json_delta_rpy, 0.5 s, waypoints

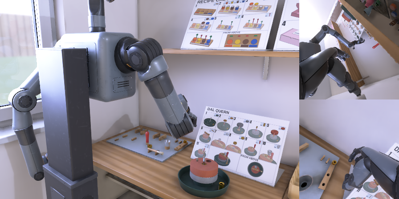R 579 -88 127, 4 3 -100, 100 -4 3, 24, tips 17 18 107, 26 74 109, 6 44 75, -13 40 67. L 91 265 114, 88 34 32, -28 93 -22, 96, tips 17 13 122, 29 -106 123, 6 -107 125, -18 -107 121. Base. Camera -547 -792 614, 73 64 -23, 66 -75 0

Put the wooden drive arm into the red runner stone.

{"right": {"position": {"x": 58.1, "y": 33.6, "z": -60.2}, "rotation": {"roll": -0.9, "pitch": 0.6, "yaw": 6.2}, "grip": 0.26, "thumb": {"thumb_x": 0.1, "thumb_y": -0.1, "thumb_z": 0.0}, "index": {"index_x": 0.1, "index_y": 0.1, "index_z": 0.0}, "middle": {"middle_x": 0.0, "middle_y": -0.4, "middle_z": 0.0}, "ring": {"ring_x": 0.0, "ring_y": 0.7, "ring_z": 0.1}}, "left": {"position": {"x": -0.1, "y": 0.0, "z": -0.1}, "index": {"index_x": 0.0, "index_y": 0.1, "index_z": 0.0}, "middle": {"middle_x": 0.0, "middle_y": 0.1, "middle_z": 0.0}}}
